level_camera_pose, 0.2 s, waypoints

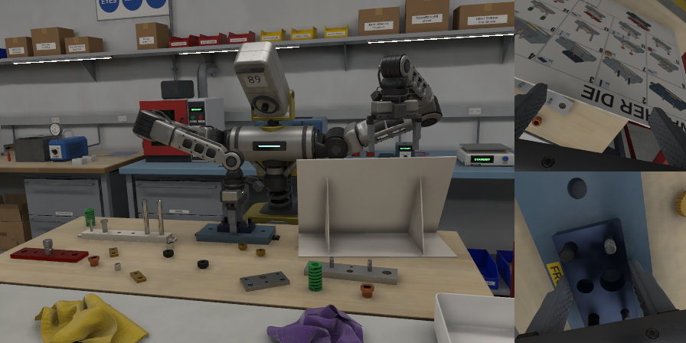R -81 428 1339, 0 100 0, -25 0 -97, 59. L 360 173 1184, 0 100 0, 100 0 8, 110. Base. Camera 467, -1 19 98, 100 4 0
R480607585500600500475500403059 L590543546500600500600500508110 B500500500

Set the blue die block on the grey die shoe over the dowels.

R480606585500600499475499403049
